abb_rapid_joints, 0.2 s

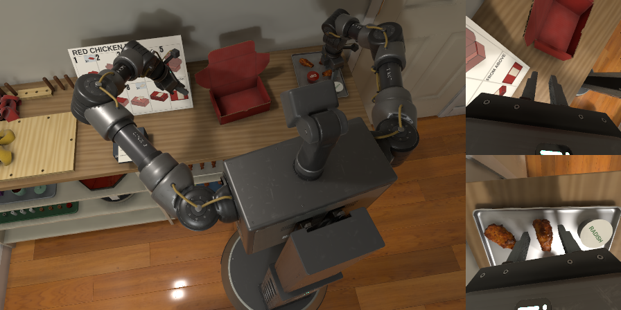R joints 87 34 -116 56 -68 6 26, 610 -454 20, -1 -14 -99, -100 2 1, 56. L joints 108 30 -126 83 -39 34 -105, 616 187 181, 0 -46 -89, -98 -17 9, 24. Torso joints 801. Base. Camera -205 249 1226, 43 -13 -90, -33 -94 -3
T_ROB_R: MoveAbsJ [86.5,34.2,-116.3,56.1,-68.4,5.7,26.1], vmax, fine, tool0;
T_ROB_R: g_MoveTo 56.4;
T_ROB_L: MoveAbsJ [108.2,29.6,-126.4,82.8,-38.6,33.8,-104.8], vmax, fine, tool0;
T_ROB_L: g_MoveTo 24.1;
Set_torso [801.1];
Set_base [0.0,0.0,0.0];

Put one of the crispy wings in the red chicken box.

T_ROB_R: MoveAbsJ [86.5,34.1,-116.3,56.0,-68.4,5.7,26.1], vmax, fine, tool0;
T_ROB_R: g_MoveTo 16.4;
